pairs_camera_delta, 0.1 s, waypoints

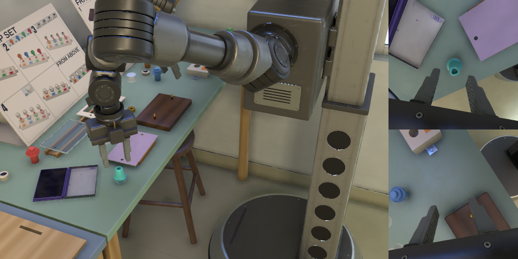R -74 -183 1463, 28 60 75, 73 37 -57, 50. L -193 73 1143, 3 82 57, 90 -26 34, 44. Base. Camera 781, -3 -82 -57

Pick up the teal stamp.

R: position x=+14 y=+24 z=-18 rotation rx=+4.8 ry=+46.3 rz=+20.6 | L: position x=+0 y=+0 z=+0 rotation rx=+0.0 ry=+0.0 rz=-0.1 | base forward=+0 left=+0 turn_left=+0.0
